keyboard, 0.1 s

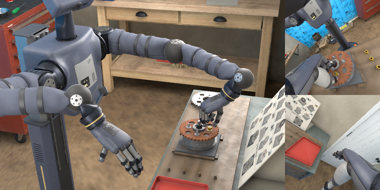R -88 721 933, 0 100 0, 91 0 -42, 96, tips 15 -12 123, 21 106 124, 4 106 125, -13 107 122, -28 104 102. L 220 848 1322, 0 100 0, 100 0 -8, 9, tips 15 -30 124, 15 -64 126, 6 -44 74, -10 -40 66, -21 -39 59. Base. Camera 1826, -2 48 88, 100 4 0

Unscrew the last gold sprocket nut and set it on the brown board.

L> f1 x1
